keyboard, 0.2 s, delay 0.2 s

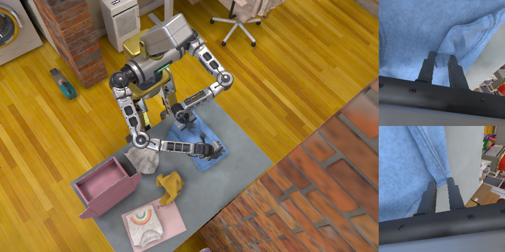R 304 1514 550, 68 71 20, 58 -68 45, 20. L 139 1515 688, 42 91 -5, 75 -31 59, 24. Base. Camera 1546, 8 90 42, 100 -8 0

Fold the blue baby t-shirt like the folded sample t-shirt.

R> a20 r14 s15 k3 j3 z4 L> a11 r3 s9 z5
